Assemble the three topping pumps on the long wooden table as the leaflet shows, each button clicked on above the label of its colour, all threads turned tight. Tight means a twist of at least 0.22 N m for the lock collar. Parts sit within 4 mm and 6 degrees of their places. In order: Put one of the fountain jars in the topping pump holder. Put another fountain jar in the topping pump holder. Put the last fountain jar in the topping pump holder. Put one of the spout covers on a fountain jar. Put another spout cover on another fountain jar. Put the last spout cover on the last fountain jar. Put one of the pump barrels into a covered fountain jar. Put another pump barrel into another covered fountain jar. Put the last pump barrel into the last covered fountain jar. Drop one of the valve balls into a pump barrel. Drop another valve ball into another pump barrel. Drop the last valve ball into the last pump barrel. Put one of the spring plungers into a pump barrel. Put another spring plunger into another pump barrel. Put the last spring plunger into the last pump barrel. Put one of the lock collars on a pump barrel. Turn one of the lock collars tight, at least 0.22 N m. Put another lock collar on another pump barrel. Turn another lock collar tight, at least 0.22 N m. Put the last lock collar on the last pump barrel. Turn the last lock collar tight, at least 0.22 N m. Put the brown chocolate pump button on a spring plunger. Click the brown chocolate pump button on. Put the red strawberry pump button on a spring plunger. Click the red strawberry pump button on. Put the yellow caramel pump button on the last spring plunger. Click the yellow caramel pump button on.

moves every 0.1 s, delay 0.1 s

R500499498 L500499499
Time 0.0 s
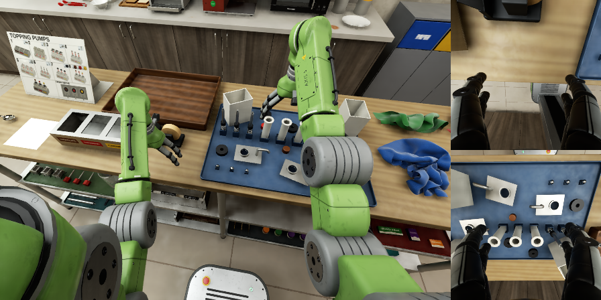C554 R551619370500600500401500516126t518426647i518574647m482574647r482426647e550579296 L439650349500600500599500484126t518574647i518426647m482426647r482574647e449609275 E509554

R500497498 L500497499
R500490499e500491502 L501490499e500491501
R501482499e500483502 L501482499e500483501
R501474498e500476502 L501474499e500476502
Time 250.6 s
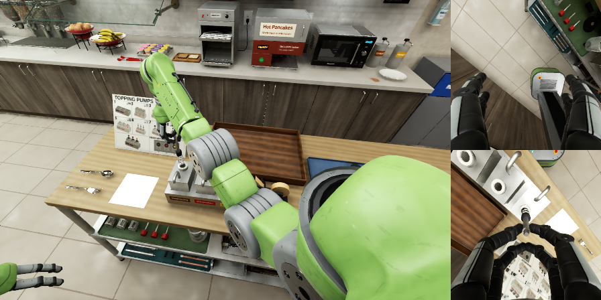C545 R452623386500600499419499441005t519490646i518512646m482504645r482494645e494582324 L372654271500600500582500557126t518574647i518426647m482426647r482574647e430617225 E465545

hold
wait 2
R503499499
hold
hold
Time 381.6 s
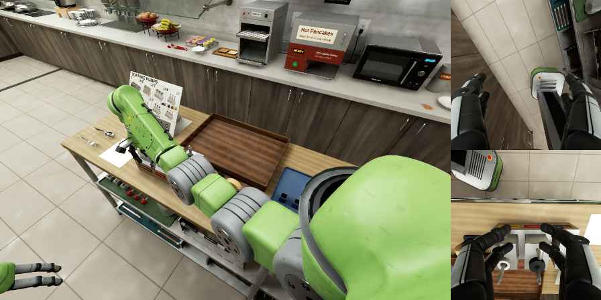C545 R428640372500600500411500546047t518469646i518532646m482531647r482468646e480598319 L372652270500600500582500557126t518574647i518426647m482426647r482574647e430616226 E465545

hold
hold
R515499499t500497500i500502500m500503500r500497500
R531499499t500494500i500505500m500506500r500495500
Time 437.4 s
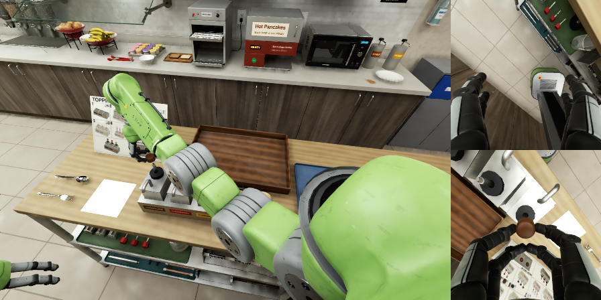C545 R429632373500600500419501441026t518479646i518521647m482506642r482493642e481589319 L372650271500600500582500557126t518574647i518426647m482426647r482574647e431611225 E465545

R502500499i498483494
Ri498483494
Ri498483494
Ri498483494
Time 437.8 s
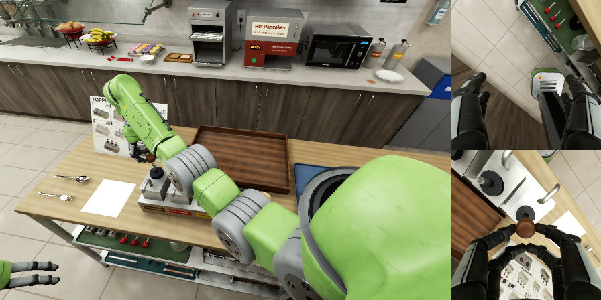C545 R429632373500600500419500441026t518479646i518521647m482506642r482493642e481590319 L372650271500600500582500557126t518574647i518426647m482426647r482574647e431611225 E465545

Ri498483494
Ri498483494
Ri498483494
Ri498483494
R502503499i498483494
R503509499i498483494
R503512499i498483494
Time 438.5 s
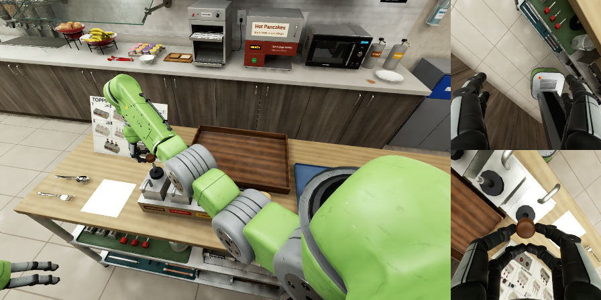C545 R429633373500600500419500441026t518479646i518521647m482506642r482493642e481591319 L372650271500600500582500557126t518574647i518426647m482426647r482574647e431611225 E465545

R502510499i498483494
R502507499i498483494
R502506499i497483494
R502505499i497483494
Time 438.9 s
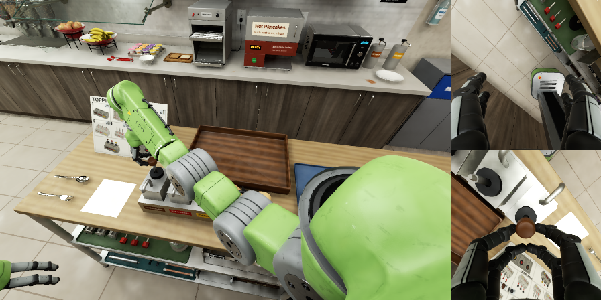C545 R430637373500600500419500441026t518479646i518521647m482506642r482493642e482594319 L372650271500600500582500557126t518574647i518426647m482426647r482574647e431611225 E465545

R502505499t501512496i497483494
R501504499i497483494
Ri497483494
Rt500512496i497483494
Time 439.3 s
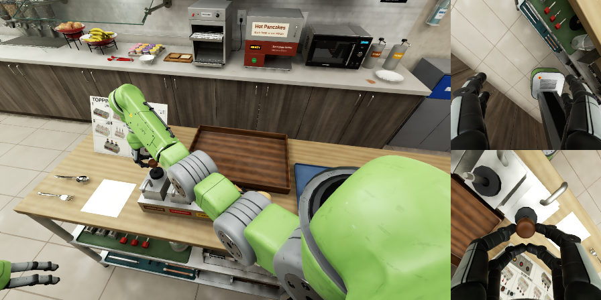C545 R429640373500600500419500441026t519479646i518521647m482506642r482493642e482595319 L372650271500600500582500557126t518574647i518426647m482426647r482574647e431611225 E465545

Ri497483494
Ri497483494
Ri497483494
Ri498483494
Ri498483494
Ri498483494
Rt500506498i499491497m500499499r500501499
Rt501500500i500499500m500499500r500501500
Rt500499500i500501500m500501500r500499500
Rt500498500i500501500m500502500r500498500
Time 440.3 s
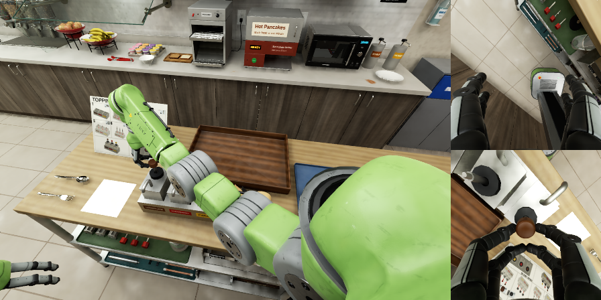C545 R429640373500600500419500441028t520478646i518522647m482507642r482493642e482595319 L372650271500600500582500557126t518574647i518426647m482426647r482574647e430611225 E465545

Rt499498500i500502500m500503500r500497500
R502499499t500498500i500503500m500503500r500497500
Rt500495500i500506500m500513503r500487503
Rt500496500i500504500m500515504r500485504
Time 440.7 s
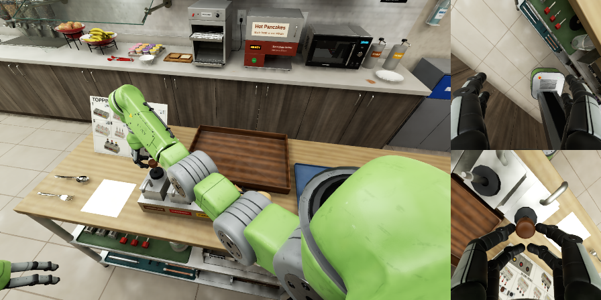C545 R430640373500600500419500441033t519475647i518525647m482510642r482490642e482595318 L372650271500600500582500557126t518574647i518426647m482426647r482574647e431611225 E465545

Rt499498500m500514503r500486503
Rm500509502r500492502
R502494499r500496501
R502484499r500497501
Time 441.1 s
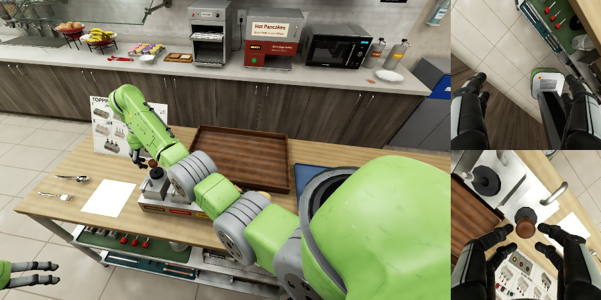C545 R430640373500600500419500441039t518472647i518528647m482525646r482475646e482594319 L372650271500600500582500557126t518574647i518426647m482426647r482574647e431611225 E465545

R501482499
R501488499m500501500r500499500
R502497498499500500500
R502499499
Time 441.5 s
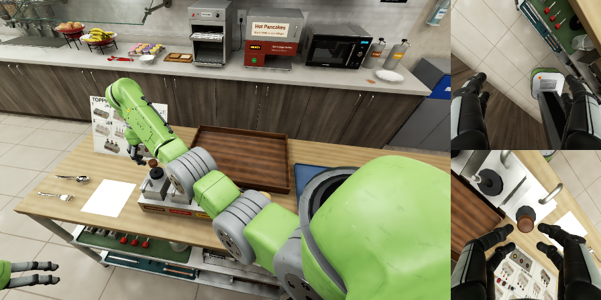C545 R429634373500600500419500441039t518472647i518528647m482527646r482473647e481591319 L372650271500600500582500557126t518574647i518426647m482426647r482574647e431611225 E465545

hold
Rt500506500i500494500m500495500r500506500
Rt500511500i500488500m500489500r500511500
Rt500512500i500488500m500489500r500512500
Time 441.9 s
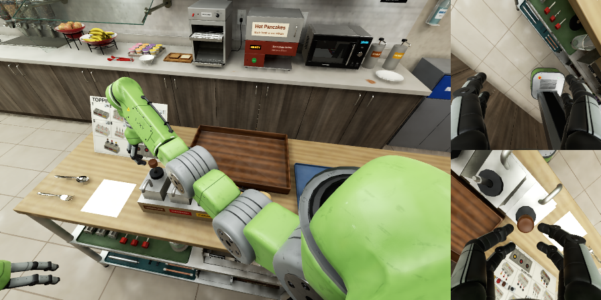C545 R430635373500600499419500441034t518476647i518525647m482525646r482475647e481591319 L372650271500600500582500557126t518574647i518426647m482426647r482574647e431611225 E465545

Rt500503499i500494498m500495499r500505499
Rt500511496i500484494m500485495r500516494
Rt500502500i500498500m500497500r500502500
Rt500507498i500491497m500491497r500509497
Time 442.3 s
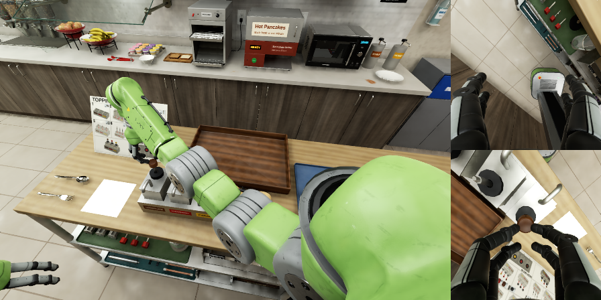C545 R430635373500600500419500441007t518487645i518511644m482512644r482489644e481591319 L372650271500600500582500557126t518574647i518426647m482426647r482574647e431611225 E465545

Rt500497502i500505503m500504503r500495503
R502500499
R502502499
R502504499
R502506499m500501500
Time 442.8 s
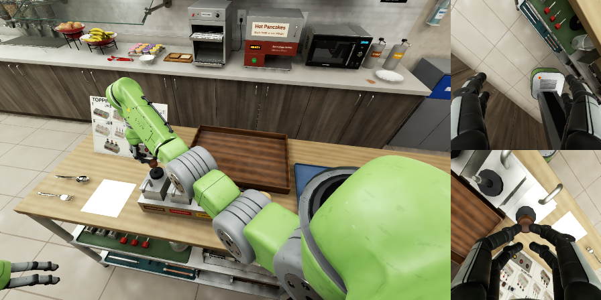C545 R429635373500600500419500441011t518486646i518513646m482514647r482486647e482592319 L372650271500600500582500557126t518574647i518426647m482426647r482574647e431611225 E465545

R502507499
R502507499i500502501
R502509499
R502511500
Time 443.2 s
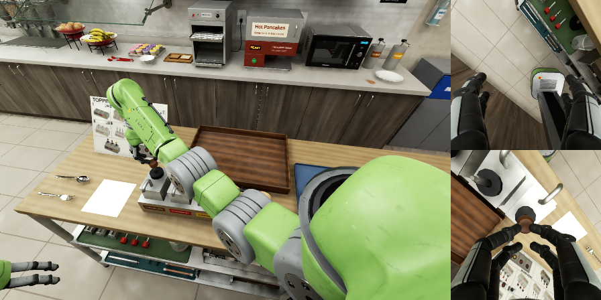C545 R429636374500600500419500441011t518486646i518513646m482514647r482486647e481592320 L372650271500600500582500557126t518574647i518426647m482426647r482574647e430611226 E465545

R502511500i500503502
Ri500504503
Ri500505503
Ri500505504
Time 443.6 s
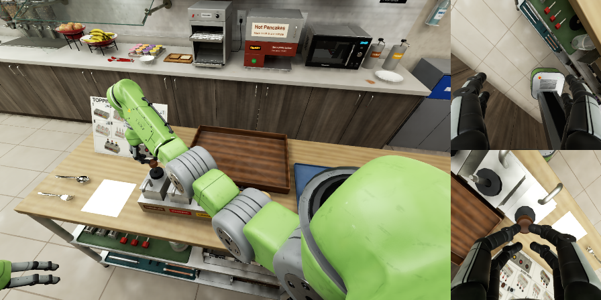C545 R429636374500600499419499441012t518485647i518512645m482514647r482486647e481592321 L372650271500600500582500557126t518574647i518426647m482426647r482574647e430611227 E465545

Rt501501500i500506504
R503511499
Ri500507505
Rt500502500
Ri500508505
R503508499503500501500t500495501i500516505m500506500r500493500
R503502499507500505500t500488500i500524504m500512500r500488500
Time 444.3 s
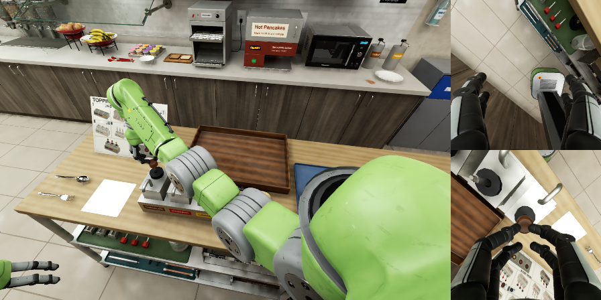C545 R429636374499600499419499441011t519485647i518512645m482515647r482486647e481593320 L372650271500600500582500557126t518574647i518426647m482426647r482574647e430611227 E465545

R504497498512500508500t500483500i500529503m500514500r500486500
R504492497515500510500t500489499i500522500m500510500
R504489495517500512500t500496499i500501498
R505493493519500514500t500501500i500492498
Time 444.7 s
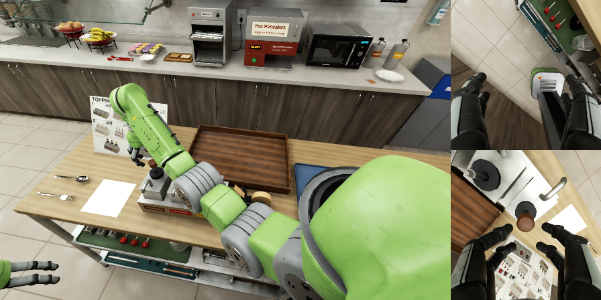C545 R430633373488598516419500441053t519469647i518539648m482528647r482472647e488606311 L372650270500600500582500557126t518574647i518426647m482426647r482574647e431611225 E465545

R505498493520500515500
R504502495520500514500
R503505497517500512500
R502507498512500509500i500499500
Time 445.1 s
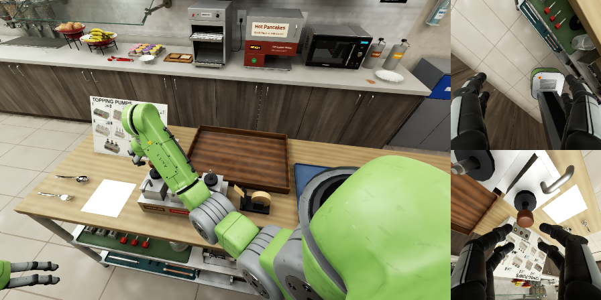C545 R430633372469586542419500441043t519471647i518530647m482529647r482471647e496624301 L372649271500600500582500557126t518574647i518426647m482426647r482574647e430611226 E465545

R502509499507500506500
R501511499
R501511499501500501500
hold
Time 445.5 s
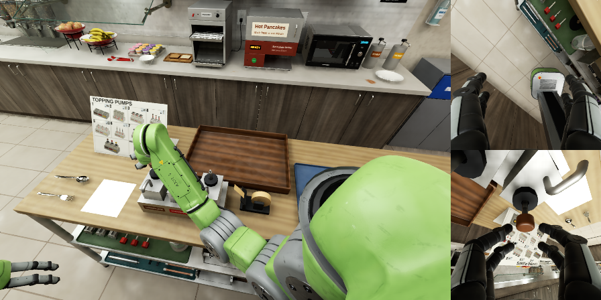C545 R430636372464579549419500441043t519471647i518529647m482529647r482471647e500630296 L372650271500600500582500557126t518574647i518426647m482426647r482574647e430611226 E465545

R502501499
hold
hold
hold
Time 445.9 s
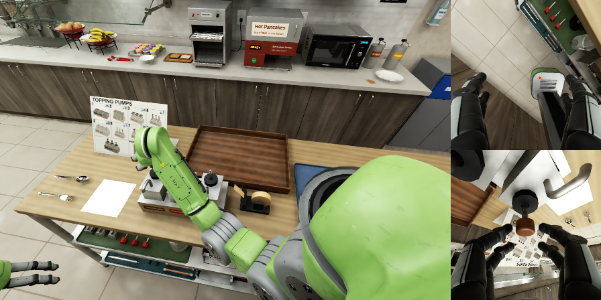C545 R431637372463579549419500441043t519471647i518529647m482529647r482471647e500630296 L372650271500600500582500557126t518574647i518426647m482426647r482574647e430611226 E465545

hold
R501500500
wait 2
R501499500
hold
Rt500503500i500497500m500497500r500503500
Rt500509500i500491500m500491500r500509500
Rt500502499i500497499m500497499r500503499
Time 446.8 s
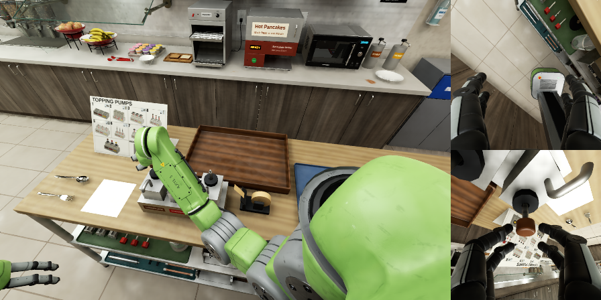C545 R430637372464579549419500441036t519474647i518527647m482526647r482474647e500630296 L372650271500600500582500557126t518574647i518426647m482426647r482574647e430611226 E465545

Rt500507498i500490497m500490497r500509497
Rt500504500i500496500m500496500r500504500
Rt500503501i500500501
Rt500498501i500502501m500498502r500502502
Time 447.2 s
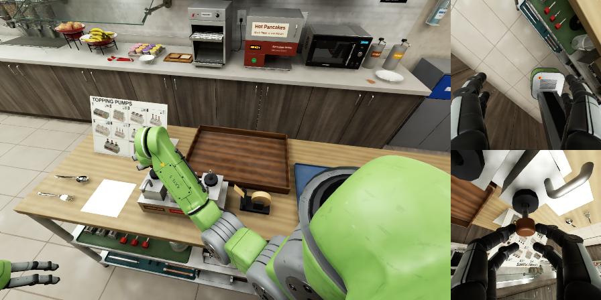C545 R430637372463579549419500441029t519478647i518523647m482520646r482480646e500630296 L372650271500600500582500557126t518574647i518426647m482426647r482574647e430611226 E465545

Rt500503499i500494498m500497499r500503499
Rt500509497i500486496m500489496r500510496
Rt500516494i500478492m500482492r500518492
hold
Rt500515495m500490496r500510496
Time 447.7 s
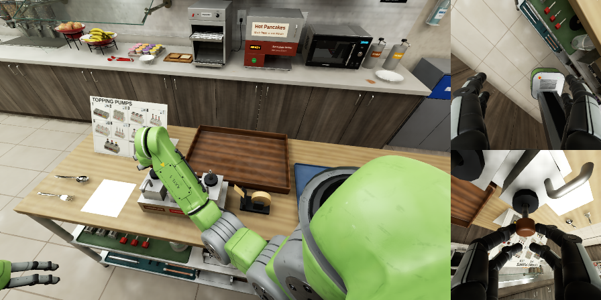C545 R430637372464579549419500441026t519479646i518521646m482507642r482493642e500630296 L372650271500600500582500557126t518574647i518426647m482426647r482574647e430611226 E465545

Ri500479493
R501495499
R501491499i500480493m500495498r500505498
R501489499t500513495i500481493m500496499r500504499
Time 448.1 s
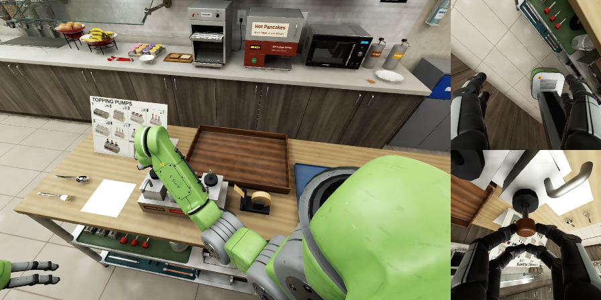C545 R430636372463579549419500441025t519480646i518521646m482506642r482493641e500629297 L372650271500600500582500557126t518574647i518426647m482426647r482574647e430611226 E465545

R501489500t500512496i500483494m500498500r500502500
R501491500t500511496i500484495m500499500
R502493500i500485495r500501500
Rt500510497i500486496m500500499r500501500
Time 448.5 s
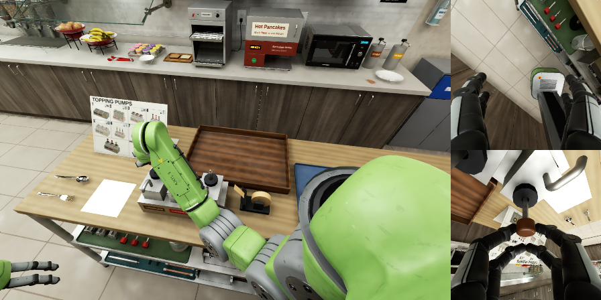C545 R430633372463579549419500441026t519480646i518521646m482506642r482493642e499628298 L372650271500600500582500557126t518574647i518426647m482426647r482574647e430611226 E465545

R501498499t500509497m500501500r500499500
Ri500487496
Rm500501501r500499500
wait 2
R502505499e505497497
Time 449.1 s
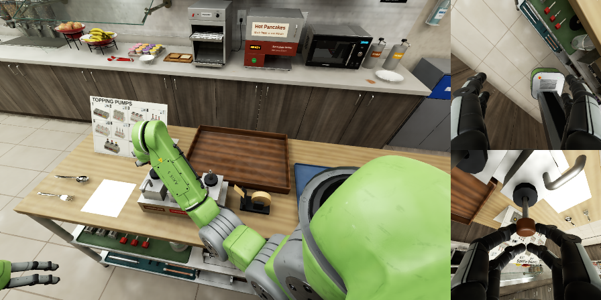C545 R430633372463579549419500441026t519480647i518522647m482508643r482492643e499628298 L372650271500600500582500557126t518574647i518426647m482426647r482574647e430611226 E465545

R502511499e506500495
R502512499e505502496
R501510499e502505499
hold
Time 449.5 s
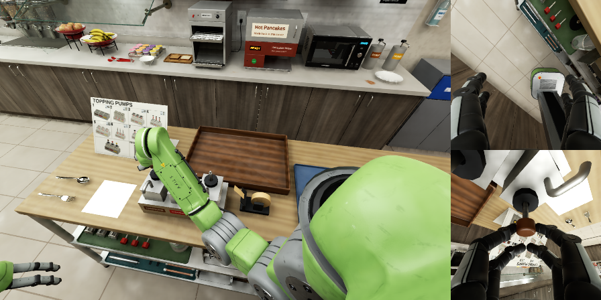C545 R430638372463579549419500441026t519480647i518522647m482508643r482492643e501630296 L372651271500600500582500557126t518574647i518426647m482426647r482574647e430612226 E465545

hold
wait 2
R502499499
Rt500504499i500493498
Rt500499500i500499500
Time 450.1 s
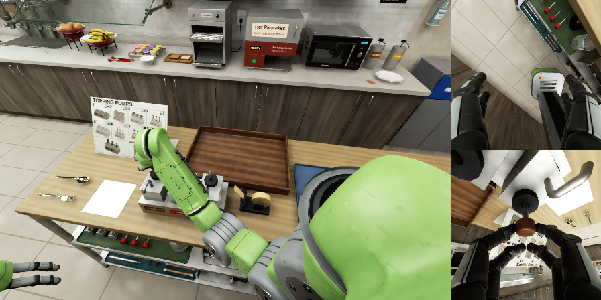C545 R430639372463579549419500441026t519480647i518522647m482508643r482492643e501630296 L372651271500600500582500557126t518574647i518426647m482426647r482574647e430612225 E465545

Ri500501500m500501500r500499500
Rt500499500i500502500m500502500r500498500
Rt500499500i500502500m500503500r500497500
Rt500497500i500503500m500504501r500496501
Rt500494500i500506500m500513502r500487502
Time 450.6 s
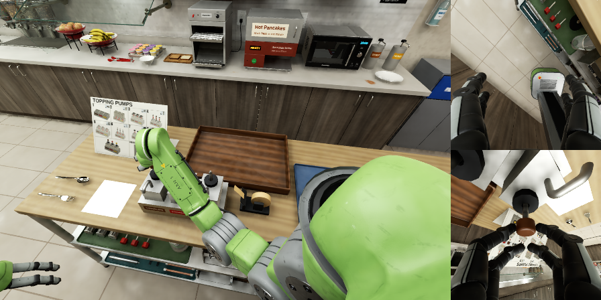C545 R430639372463579549419500441032t519476647i518525647m482511643r482489643e501630296 L372651271500600500582500557126t518574647i518426647m482426647r482574647e430612226 E465545

Rt500495500i500504500m500514503r500486503
Rt500498500i500501500m500512502r500488503
Rm500507502r500493502
R501494500498500498500m500504501r500496501
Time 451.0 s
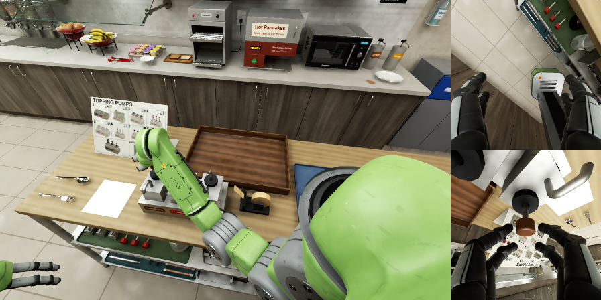C545 R430639372463579549419500441040t519472647i518528647m482525646r482475646e501630296 L372651271500600500582500557126t518574647i518426647m482426647r482574647e430612226 E465545

R501482500493500495500
R500475501485500489500
R499477502476500482500m500501500r500499500
R498479503472500479500
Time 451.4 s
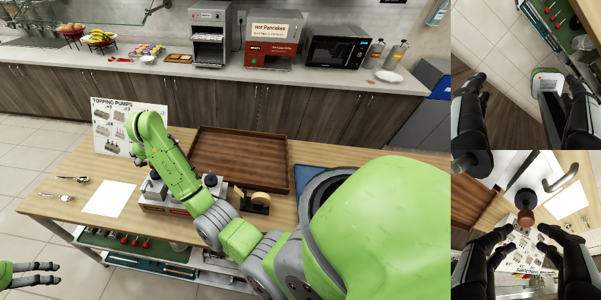C545 R430632372476591533419500441039t519472647i518527647m482527647r482473646e492615306 L372651271500600500582500557126t518574647i518426647m482426647r482574647e430612226 E465545

R497476502473500481500
R499474501476500483500
R509473491484500488500
R520474481493500495500
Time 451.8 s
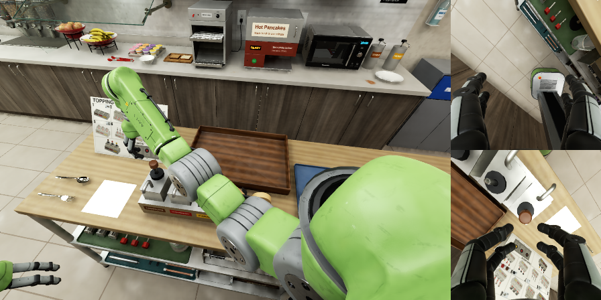C545 R431624372498600503419500441039t519472647i518527647m482527647r482473646e484591316 L372651271500600500582500557126t518574647i518426647m482426647r482574647e431612225 E465545

R523484476e516486484 Le498501501
R521493479e516492484 Le498502502
R514499486
R508502492
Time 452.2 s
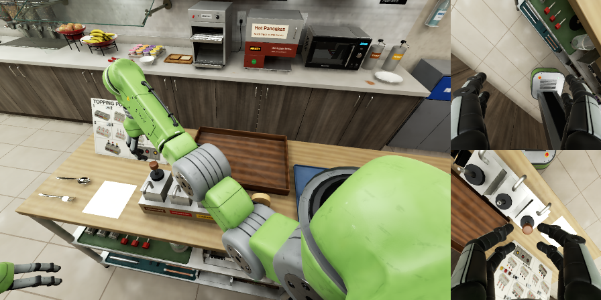C545 R438619364499600501419500441039t519472647i518527647m482527647r482473646e489583312 L372652271500600500582500557126t518574647i518426647m482426647r482574647e430614226 E465545

R503502497
hold
hold
hold
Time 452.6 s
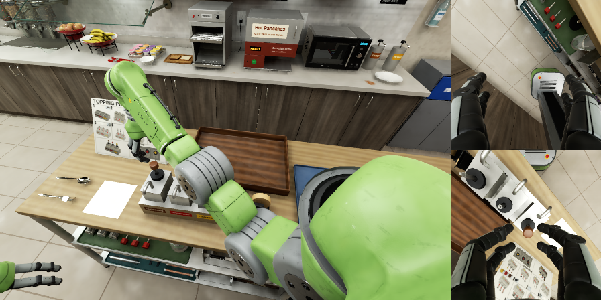C545 R439620363500600500419500441039t519472647i518527647m482527647r482473646e490583310 L372653271500600500582500557126t518574647i518426647m482426647r482574647e431614225 E465545

R503499498
hold
R502500499
R502500499
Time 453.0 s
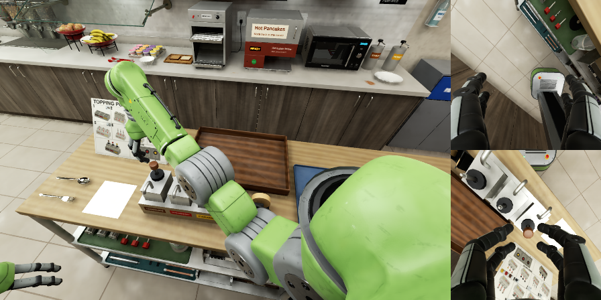C545 R439620363500600500419500441039t519472647i518527647m482527647r482473646e490583310 L372652271500600500582500557126t518574647i518426647m482426647r482574647e430614226 E465545

hold
R502499499
hold
hold
B498498500
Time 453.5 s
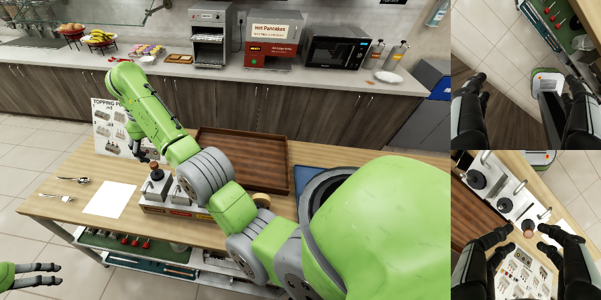C545 R439620363500600500419500441039t519472647i518527647m482527647r482473646e490583310 L372652271500600500582500557126t518574647i518426647m482426647r482574647e430614225 E465545

B491490500
B481479500
B471468500
B464461500
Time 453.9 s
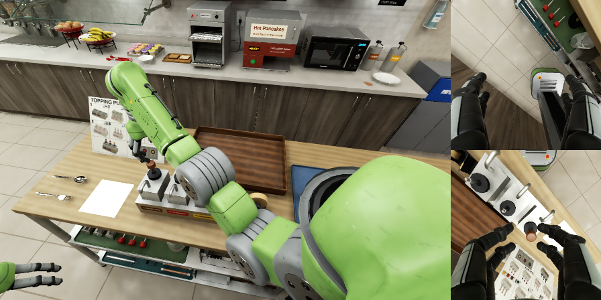C545 R441620362501600500419501441039t519472647i518527647m482527647r482473646e495583309 L374653270501600500582499557126t518574647i518426647m482426647r482574647e435614225 E465545

B462458500
B466462500
B473470500
B484482500
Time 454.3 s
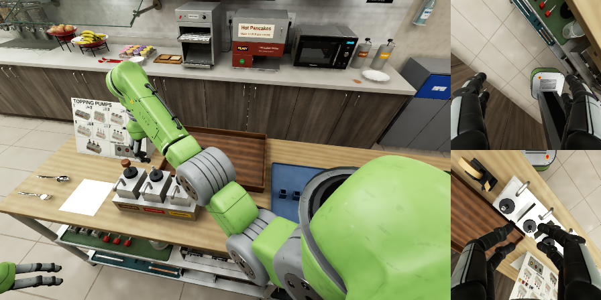C545 R438619363499600500419499441039t519472647i518527647m482527647r482473646e485583311 L370651271499600500582501557126t518574647i518426647m482426647r482574647e426614226 E465545

hold
hold
hold
hold
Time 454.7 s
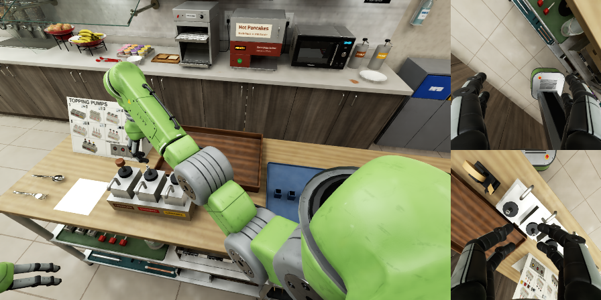C545 R439620363500600500419500441039t519472647i518527647m482527647r482473646e491583310 L372653271500600500582500557126t518574647i518426647m482426647r482574647e431614225 E465545

hold
hold
hold
hold
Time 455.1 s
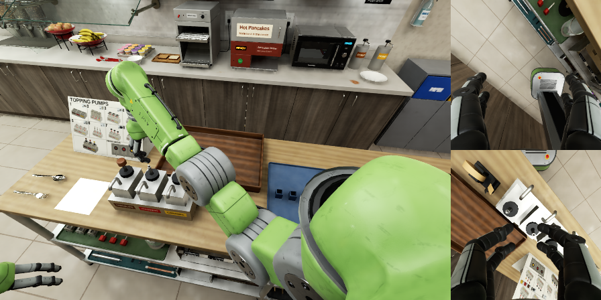C545 R439619363500600500419500441039t519472647i518527647m482527647r482473646e489583310 L372652271499600500582500557126t518574647i518426647m482426647r482574647e429614226 E465545

hold
hold
R511500508500503500500t500499500i500502500m500502500r500498500
R528499518500507500500t500497500i500503500m500503500r500497500
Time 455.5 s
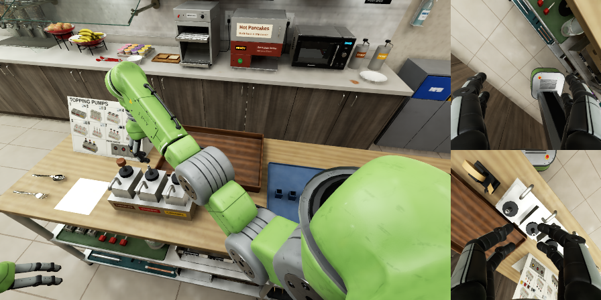C545 R441620364500600500419500442039t519472647i518528647m482527647r482473646e492583311 L373653271500600500582500557126t518574647i518426647m482426647r482574647e431614225 E465545

R543498529500510500500m500503500r500497500
R550499536500512500500
R555500539500514500500
R556500537500514500500
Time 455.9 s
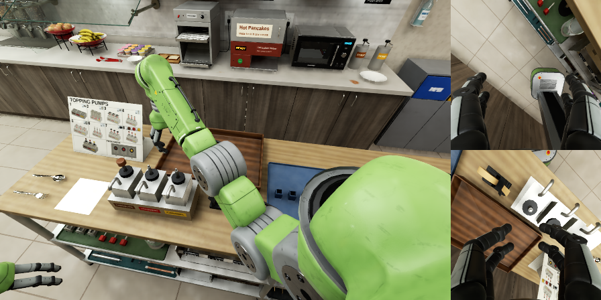C545 R459620378500600500410500456045t519469647i518530647m482530647r482470646e499583317 L372652271500600500582500557126t518574647i518426647m482426647r482574647e430614226 E465545

R557499534501514500500
R558499531501514499500
R561499527501514499500
R563499524500514500500
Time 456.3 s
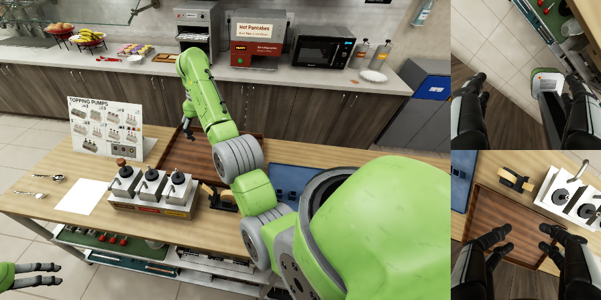C545 R483620391500600500403500475045t519469647i518530647m482530647r482470646e510584323 L372652271500600500582500557126t518574647i518426647m482426647r482574647e430614225 E465545

R565499520500514500500
R566499518500514499500
R565499514501514499500
R565499511501514499500
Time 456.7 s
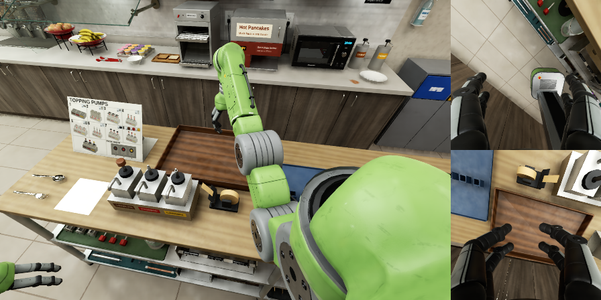C545 R509620399500600500400500495045t519469647i518530647m482530647r482470646e522584328 L372652271500600500582500557126t518574647i518426647m482426647r482574647e430614225 E465545

R566499507500514499500
R567499504500514500500e530497504
R567499500500514500500e531498502
R567499496501514499500e530500500
